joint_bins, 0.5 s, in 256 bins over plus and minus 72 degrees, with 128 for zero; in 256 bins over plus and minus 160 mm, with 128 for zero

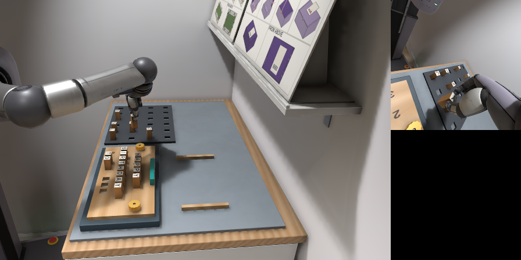R joints 105 60 81 92 -48 -79 -69, 466 -162 128, 1 0 -100, -16 99 0, 5, tips 13 28 104, 13 52 105, 6 38 53, -8 36 47. Torso joints 750. Base. Camera 389 -1061 552, 26 84 -47, 96 -28 3

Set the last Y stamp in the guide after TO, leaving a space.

126 137 131 122 123 82 70 0 128 128 128 128 128 128 128 128 128 128 128 128 128 128 128 128
